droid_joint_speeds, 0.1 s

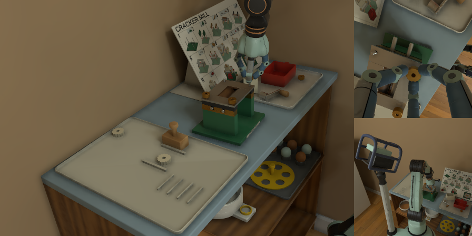R joints 11 7 118 -9 39 -154, 408 -113 161, 11 -15 -98, -86 49 -17, 19, tips 0 -18 146, 16 9 146, -14 9 146. Torso joints 279. Base. Camera 303 1030 713, 25 -82 -52, -97 -24 -9

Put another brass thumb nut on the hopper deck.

[0.00, 0.04, 0.04, -0.02, -0.07, 0.02, 0.97, 0.000, 0.000, 0.000, 0.000, 0.000, 0.000, 0.000, 0.000, 0.000, 0.000, 0.000, 0.000, 0.00]
